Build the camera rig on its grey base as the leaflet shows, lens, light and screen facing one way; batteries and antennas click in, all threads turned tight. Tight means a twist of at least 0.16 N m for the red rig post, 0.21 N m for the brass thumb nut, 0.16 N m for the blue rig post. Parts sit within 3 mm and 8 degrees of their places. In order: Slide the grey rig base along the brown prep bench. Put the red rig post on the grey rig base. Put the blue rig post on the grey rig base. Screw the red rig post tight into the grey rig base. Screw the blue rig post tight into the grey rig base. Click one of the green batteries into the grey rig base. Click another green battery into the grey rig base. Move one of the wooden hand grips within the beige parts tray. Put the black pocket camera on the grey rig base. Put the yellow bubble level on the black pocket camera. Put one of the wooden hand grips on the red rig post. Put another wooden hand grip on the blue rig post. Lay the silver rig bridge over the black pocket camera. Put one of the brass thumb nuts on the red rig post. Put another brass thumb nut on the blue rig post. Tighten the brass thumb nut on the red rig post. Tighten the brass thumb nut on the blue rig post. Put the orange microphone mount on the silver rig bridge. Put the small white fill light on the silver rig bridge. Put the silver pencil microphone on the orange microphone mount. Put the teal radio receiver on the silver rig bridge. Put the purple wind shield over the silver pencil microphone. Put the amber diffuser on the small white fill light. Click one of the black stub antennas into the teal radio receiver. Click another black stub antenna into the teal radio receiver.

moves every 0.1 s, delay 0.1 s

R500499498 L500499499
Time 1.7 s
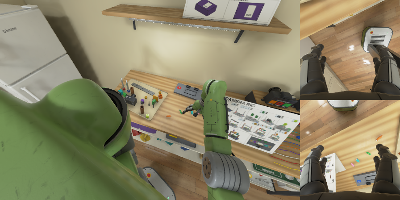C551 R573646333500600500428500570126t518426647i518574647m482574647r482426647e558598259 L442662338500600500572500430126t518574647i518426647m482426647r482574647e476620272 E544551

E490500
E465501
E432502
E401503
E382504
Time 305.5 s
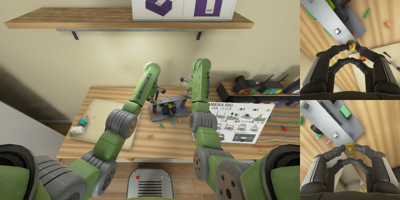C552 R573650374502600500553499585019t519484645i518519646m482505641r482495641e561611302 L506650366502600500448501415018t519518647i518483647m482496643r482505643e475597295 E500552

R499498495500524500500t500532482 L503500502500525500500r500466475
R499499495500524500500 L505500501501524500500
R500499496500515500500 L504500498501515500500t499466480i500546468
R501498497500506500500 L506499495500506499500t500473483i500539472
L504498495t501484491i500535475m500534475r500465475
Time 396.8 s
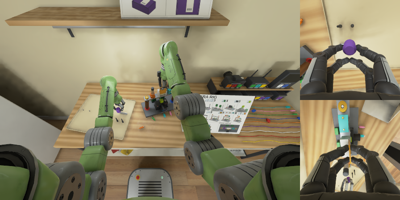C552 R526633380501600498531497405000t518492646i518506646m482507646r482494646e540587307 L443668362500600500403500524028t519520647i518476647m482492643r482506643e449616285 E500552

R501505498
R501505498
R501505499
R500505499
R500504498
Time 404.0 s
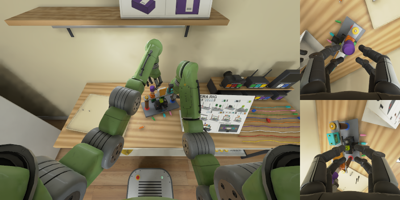C552 R541633365497595531521531407021t518481646i518519647m482519647r482481646e548610278 L503623379501600500418501558042t518529647i518470647m482473646r482527646e476579308 E500552

L451502478500477501500
L452520479499478501500
L455532480499479500500
L457537481499480500500
L459536482499480501500
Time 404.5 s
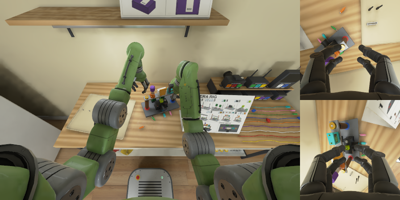C552 R541633366497595531521531407021t518481646i518519647m482519647r482481646e549610278 L481632370502600501403501524042t518529647i518471647m482472647r482528647e463590295 E500552

L459535481499480501500
L459536481500480501500
L458536481500480501500
L458535481500481500500
L459535481500481500500
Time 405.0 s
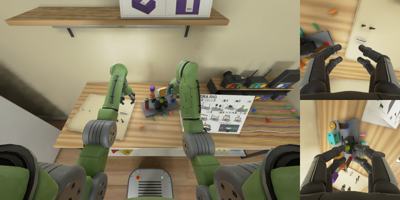C552 R541633366497595531521531407021t518481646i518519647m482519647r482481646e549610278 L458652360501600500401501486042t518529647i518471647m482472647r482528647e454603282 E500552

L460535481499481501500
L461534482499481501500
L466530485500483501500
L475522488501488501500
L485513492500493500500
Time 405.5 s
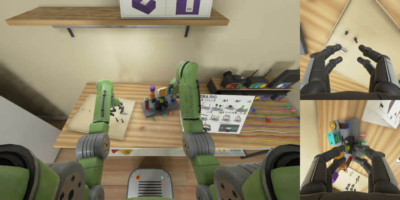C552 R541633366497595531521531407021t518481646i518519647m482519647r482481646e549610278 L437671351500600500411500454042t518529647i518471647m482472647r482528647e448611274 E500552

L494505496500496500500
hold
hold
hold
hold
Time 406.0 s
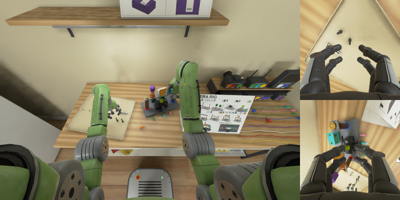C552 R541633366497595531521531407021t518481646i518519647m482519647r482481646e549610278 L435673350500600500414500450042t518529647i518471647m482472647r482528647e448611274 E500552

hold
L501499500
hold
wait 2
L500505499t500495500i500505500m500505500r500496500
L500510498500501501500t500494500r500495500
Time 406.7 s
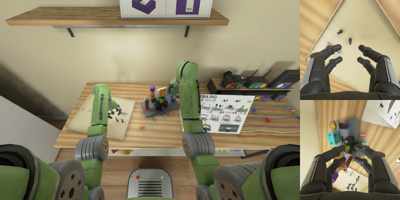C552 R541633366497595531521531407021t518481646i518519647m482519647r482481646e549610278 L435674351500600500414500450040t518528647i518472647m482472647r482528647e448612274 E500552

L500507498t500494500i500505500m500505500r500495500
L501503499t500495500i500505500m500505500r500495500
L501507499t500499500i500502500m500501500r500498500
L500514499t500494498i500508498m500508498r500492498
L500521499t500499500i500502500m500502500r500498500
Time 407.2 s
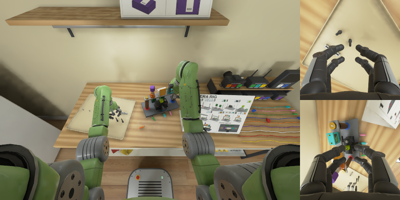C552 R541633366497595531521531407021t518481646i518519647m482519647r482481646e549610278 L435678350500600500413500450027t518521647i518478647m482478647r482522647e448614274 E500552

L500526499t500494498i500508498m500508498r500493498
L500524499t500489497i500515495m500515495r500485495
L500518499t500501501i500499501m500498501r500501501
L501509499t500505502m500494502
L501503498t500508502i500490503
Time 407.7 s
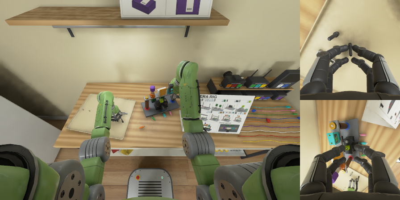C552 R541633366497595531521531407021t518481646i518519647m482519647r482481646e549610278 L435690350500600500413500450016t518517646i518484646m482485646r482515646e448618275 E500552

Li500495501
Lt500501500i500498500
hold
Li500501500
Rt500499500i500501500r500499500 Lt500497500i500503500m500503500r500497500
L500500499t500495500i500505500m500505500r500495500
L499500499t500495500r500495500
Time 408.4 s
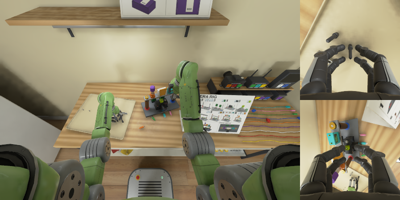C552 R541633366497595531521531407022t518481646i518519647m482519647r482481646e549610278 L435690350500600500413500450021t518519647i518481647m482481647r482518647e448618275 E500552

Lt500495500i500505500m500505500r500495500
R497500498500502500500 Lt500495500i500505500m500505500r500495500
R477503494498513502500 Lt500495500i500505500m500505500r500495500
R455505491495524504500 Lt500495500i500505500m500505500r500494500
R445506490495528505500 Lt500500499i500500499m500505500r500494500
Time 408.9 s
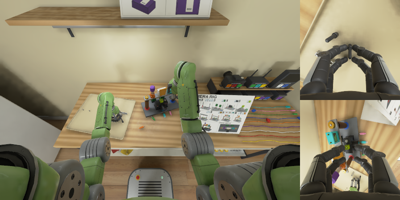C552 R534634364499596529508529405023t518480646i518520647m482519647r482480646e544610279 L434690350500600500413500450009t518512647i518487647m482489647r482511647e447618275 E500552

R443507489495529506500 L500500500t500501499i500500499m500505500r500494500
R445510489496529506500 Lm500505500
R448515489497529507500 Lt500493498i500509497m500506497r500494496
R450521489498528507500 Lt500488496i500516494m500513493r500487492
R453524489498527507500 Lt500484493i500522490m500518489r500481488
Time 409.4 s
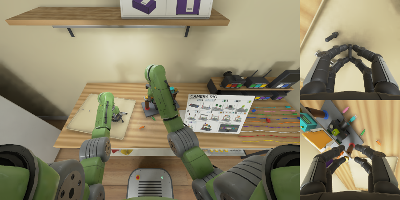C552 R502642358503598521449519416023t518480646i518520647m482519647r482480646e532613283 L435691351500600500413500450007t518511646i518488646m482494646r482505646e448618275 E500552

R453526490499526508500 Lr500482490
R452527490500526508500 L500495499t500486494m500517491
R453526489501526508500 L500473499
R453526489502526508500 L496452498500498500500
R453526489502526507500 L478455494500494500500
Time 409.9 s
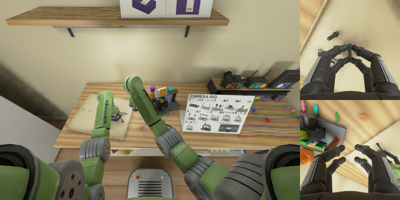C552 R478655353501598520416511448023t518480646i518520647m482519647r482480646e520621283 L435683350500600500413500450006t518510646i518488646m482494645r482505645e448614274 E500552

R453526490503526507500 L458471490500489500500
R454525490504525507500 L448485489500486500500
R458523491504523507500 L446494489500486500500
R468518493503518505500 L457497491500489500500
R479512495502512504500 L472498493500492500500
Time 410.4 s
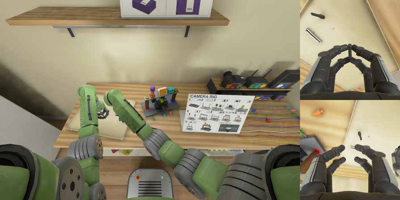C552 R453669349501597525400503491023t518480646i518520647m482519647r482480646e508622282 L411672346500600501426501433006t518510646i518488646m482494645r482505645e440610274 E500552

R491505498501506503500 L488498496500496501500
hold
L502498499
R502499499
hold
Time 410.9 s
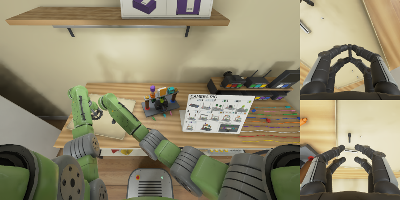C552 R449672348500597526400500500023t518480646i518520647m482519647r482480646e507621282 L405672345500600500430500429006t518510646i518488646m482494645r482505645e438610274 E500552

hold
hold
R501499501
hold
hold
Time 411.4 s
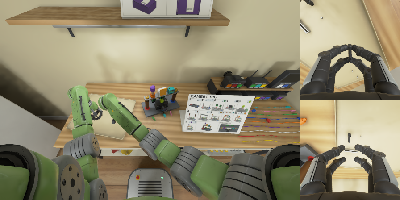C552 R449672349500597526400500500023t518480646i518520647m482519647r482480646e507621282 L405672345500600500430500429006t518510646i518488646m482494645r482505645e439610274 E500552

hold
hold
R501513498
R502526498501500500500
R502530498
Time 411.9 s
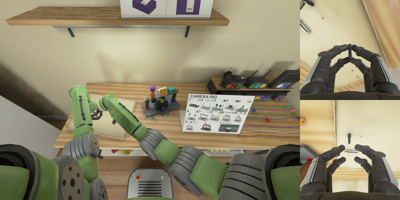C552 R449679348500597526400501500023t518480646i518520647m482519647r482480646e507622282 L405672345500600500430500429006t518510646i518488646m482494645r482505645e439610274 E500552

R502527499
R502523499
R501518498
R501509498
hold
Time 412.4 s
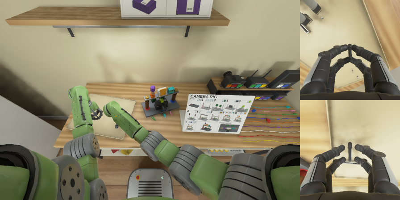C552 R449689348500596526400500500023t518480646i518520647m482519647r482480646e508624281 L405672345500600500430500429006t518510646i518488646m482494645r482505645e439610274 E500552

R501499499
hold
Rt500502500i500497500m500497500r500502500
R501499500t500504500i500495500m500495500r500505500
R501500500i500495500m500495500
Rt500504500i500495500m500495500r500505500
Rt500504500i500495500m500495500r500505500
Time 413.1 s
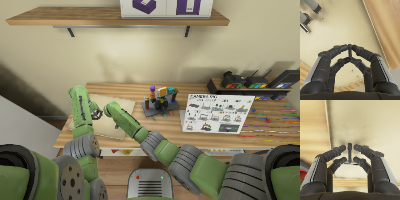C552 R449689348500596526400500499014t518485646i518515647m482514647r482485646e508624281 L405672345500600500430500429006t518510646i518488646m482494645r482505645e439610274 E500552

Rt500504500i500495500m500495500r500505500
Rt500504501i500495500m500495500r500505500
Rt500499500i500499500m500495500r500505500
Rm500495500r500505500
Rm500495500r500505500
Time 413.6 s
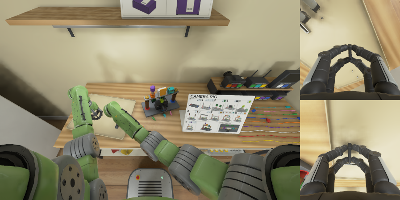C552 R449689349500596526400500499010t518487647i518512648m482508647r482491647e508624281 L405672345500600500430500429006t518510646i518488646m482494645r482505645e439610274 E500552

Rt500504499i500494498m500497498r500503499
Rt500509497i500486494m500490494r500510495 Lt500486493i500520491
Rt500514495i500480491m500483491r500516491
Rt500514494i500478489m500482490r500518490
R501495499
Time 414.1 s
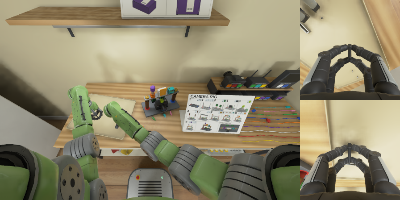C552 R449689348500596526400500500006t518488646i518511647m482505646r482494646e508624281 L405672345500600500430500429006t518510646i518488646m482494645r482505645e439610274 E500552

R501474499
R503452500500501500500i500479490
R514447503500503500500
R527451506500505500500
R537458509500507499500
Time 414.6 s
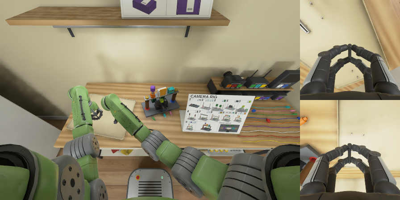C552 R457666351501596527400499505006t518488646i518510647m482505646r482494646e510623282 L405672345500600500430500429006t518510646i518488646m482494645r482505645e439610274 E500552

R543462512499509499500
R546464513499510499500
R546464512500510499500
R545464512500510499500
R545463512500509499500 L501499498
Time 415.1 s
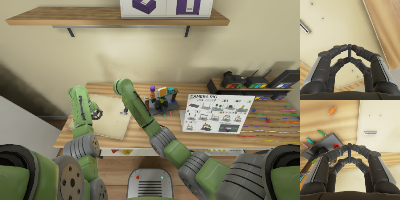C552 R481646358505596526403499522006t518488646i518510647m482505645r482494646e519620285 L405672345500600500430500429006t518510646i518488646m482494645r482505645e439610274 E500552

R546464512500509500500
R546464512499510500500
R546464512499510499500
R547465513500510499500
R547471512500510499500
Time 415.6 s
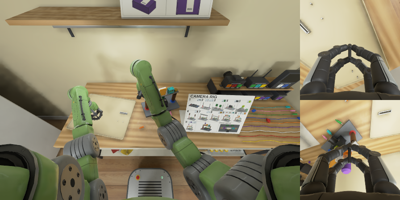C552 R503629364509596525407499538006t518488646i518510647m482505645r482494646e527609290 L405672345500600500430500429006t518510646i518488646m482494645r482505645e439610274 E500552

R545477511500509499500
R536485509500507499500
R526491506500505500500
R514496502500503500500
Re504480493
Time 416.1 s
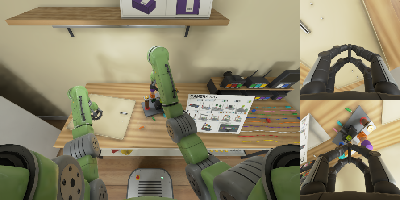C552 R519622369512597523412500548006t518488646i518510647m482505646r482494646e534602293 L405672344500600500430500429006t518510646i518488646m482494645r482505645e438610274 E500552

hold
hold
hold
hold
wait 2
R502499498 B503498495
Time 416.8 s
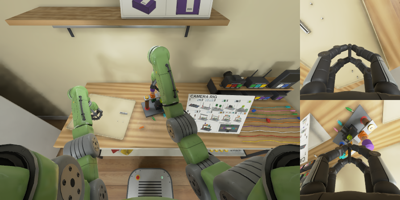C552 R519622369513596523412500548006t518488646i518510647m482505646r482494646e534602293 L405672344500600500430500429006t518510646i518488646m482494645r482505645e438610274 E500552

B510494482
B519488464
B527482450
R506503505 B532479442
B532480442
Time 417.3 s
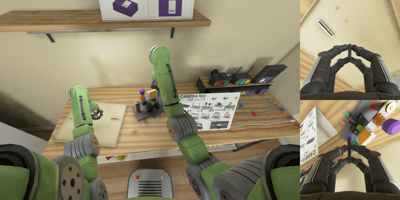C552 R520622369513596523413500548006t518488646i518510647m482505646r482494646e532602292 L406672345500600500430500429006t518510646i518488646m482494645r482505645e437610271 E500552

B527483450
L498498495500499500500 B519487464
B510493482
L497497492501500499500
hold
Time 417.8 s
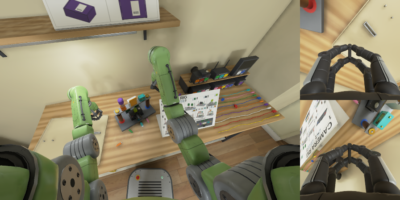C552 R519621368512596523412499548006t518488646i518510647m482505646r482494646e533602291 L404671343499600500430500429006t518510646i518488646m482494645r482505645e438610273 E500552

hold
hold
hold
hold
hold
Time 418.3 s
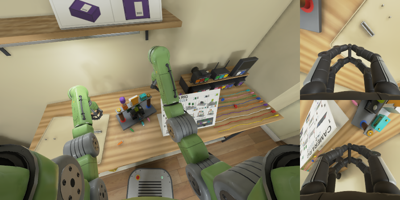C552 R520622369513597523412500548006t518488646i518510647m482505646r482494646e534602292 L405672344500600500430500429006t518510646i518488646m482494645r482505645e438610274 E500552

hold
hold
R501492491 L517487515500507500500
R504487488 L535475533500515500500
R506488489 L543470538500518500500
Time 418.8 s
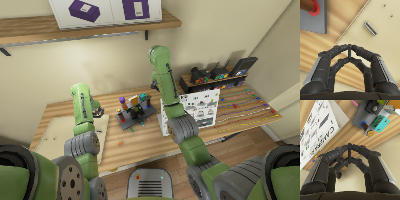C552 R520619366513596523412500548006t518488646i518510647m482505646r482494646e535600291 L413666352500600500423500437006t518510646i518488646m482494645r482505645e440607280 E500552

R505491491 L545470535499518500500
R503494494t500514494i500480491 L546470532500518500500
L546470529500518500500
L548470525500518500500e516487526
L550470521500518499500e518487523
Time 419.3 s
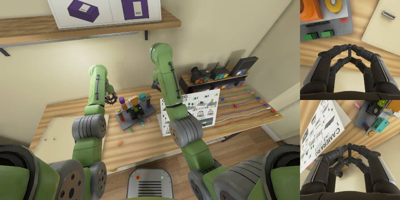C552 R521616364513596523412500548006t518489646i518511647m482505645r482494646e535596287 L437650369499600499406499467006t518510646i518488646m482494645r482505645e447597293 E500552

L553470516500518499500e520483519
L554470512500518500500e522483516
L556471506500518500500e524487512
L556473502500518500500e524486509
L556485499500518499500e525490507
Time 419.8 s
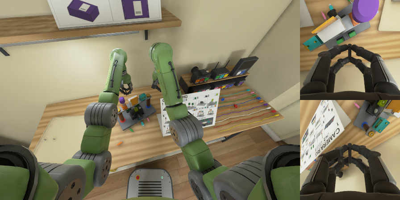C552 R521616364513596523412500548006t518489646i518511647m482505645r482494646e535597287 L470634375498600499400498505006t518510646i518488646m482494645r482505645e460589301 E500552

L554498498500517499500e524498505
Re500500502 L542506497500513500500e519505504
L527509497500509500500
L513506498
hold
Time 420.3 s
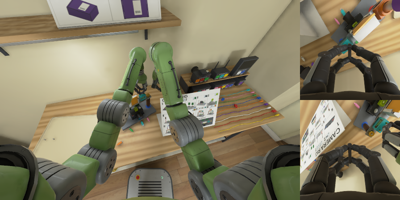C552 R521615364513596523412500548006t518489646i518511647m482505646r482494646e535596287 L486636375498600499403498522006t518510646i518488646m482494645r482505645e468589302 E500552

hold
hold
hold
hold
hold
R499499499
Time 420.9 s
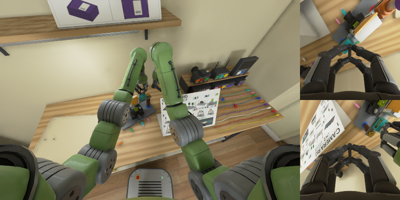C552 R521616364513596523412500548006t518489646i518511647m482505646r482494646e535596287 L486636375499600499402499522006t518510646i518488646m482494645r482505645e468589302 E500552

R499499499
hold
hold
L500501499
L500503499500500499500
L499504499
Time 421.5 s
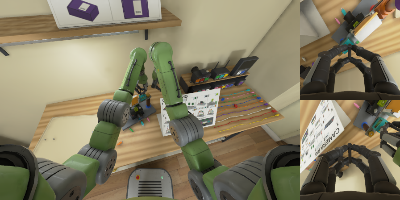C552 R520615364513596523412500548006t518489646i518511647m482505646r482494646e535596287 L486637375499600499402499522006t518510646i518488646m482494645r482505645e468590302 E500552

L499505499
L500505499
L500505498
L500505498
L500504499
